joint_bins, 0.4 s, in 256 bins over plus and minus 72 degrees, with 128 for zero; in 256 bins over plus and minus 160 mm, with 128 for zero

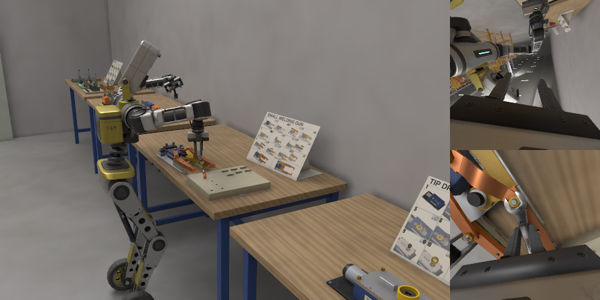R joints 106 33 -113 115 -84 72 3, 379 -107 936, 0 -1 -100, 97 -26 1, 18. L joints 125 77 -114 100 4 80 74, 355 216 1244, -20 -98 -6, 88 -21 43, 56. Torso joints 417. Base. Camera -375 -2223 1664, 38 88 -30, 92 -39 0

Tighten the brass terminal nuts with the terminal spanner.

128 128 128 129 128 128 132 1 128 128 128 128 128 128 128 130 128 128 128 128
